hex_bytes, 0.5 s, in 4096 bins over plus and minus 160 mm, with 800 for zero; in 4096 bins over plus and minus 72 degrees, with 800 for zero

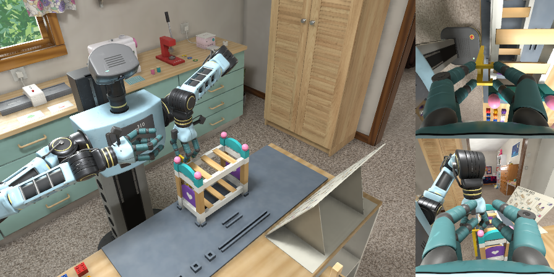R -183 558 814, 83 1 55, 55 4 -83, 24, tips 19 -20 131, 19 20 131, -19 20 131, -19 -20 131. L -108 697 919, -3 100 4, 64 5 -76, 27, tips 19 21 130, 19 -22 130, -19 -21 131, -19 22 131. Base. Camera 923, -2 57 82, 100 4 0

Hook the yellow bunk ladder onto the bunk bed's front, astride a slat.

800800800800800800C8380080080080080080080080080080080080080584D82E800800800E4B800800800800800800800800800800800800800800800
